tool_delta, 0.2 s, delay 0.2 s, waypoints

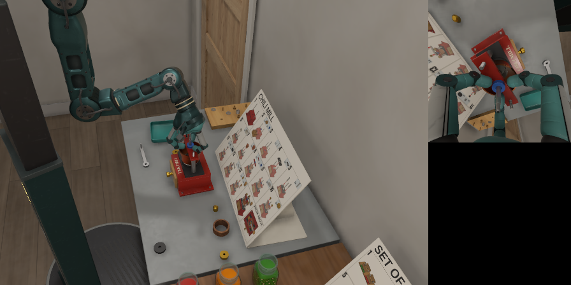R -54 884 955, 1 100 2, -72 -1 69, 30, tips 0 -24 135, 20 12 136, -20 11 135. Base. Camera 1025, 2 67 74, 100 -3 0

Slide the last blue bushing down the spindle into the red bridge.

R500500480500501500507t500496502i501501500m496503502 B500500500
